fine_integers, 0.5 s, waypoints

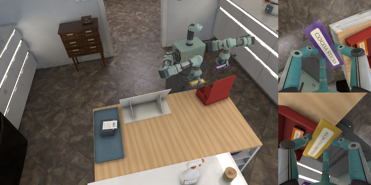R 377 -129 144, 0 7 -100, -100 0 0, 53, tips 0 -47 147, 22 20 144, -21 18 144. L 321 185 175, 0 0 -100, 100 1 0, 42, tips 0 38 147, 17 -17 143, -17 -17 143. Base. Camera 1441 -966 1370, -67 19 -72, 35 93 -8
37685,-12860,14381,-21856,21827,807,5301,0,-4674,14674,2153,1958,14441,-2142,1751,14443,32122,18505,17518,-22134,-22256,-22,4166,0,3758,14667,1747,-1736,14290,-1698,-1738,14273,0,0,0

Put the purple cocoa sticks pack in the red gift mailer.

43031,-1383,12827,-21597,21595,1364,3796,0,-2028,13981,1653,-35,13918,-2044,341,14147,32117,18604,17521,-22135,-22259,-15,2707,0,1273,13813,735,-397,13646,-697,-395,13628,1,13,0
